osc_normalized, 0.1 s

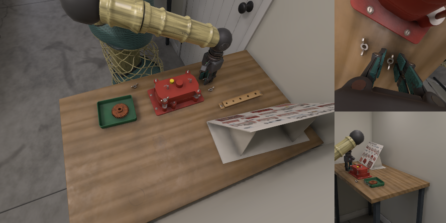R 741 -95 20, 0 1 -100, -96 27 0, 31. Base. Camera 941 -649 672, -29 36 -88, 74 67 4

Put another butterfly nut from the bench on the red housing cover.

[0.000, 0.000, 0.000, 0.000, 0.000, 0.000, 1.00, 0.000, 0.000, 0.000]
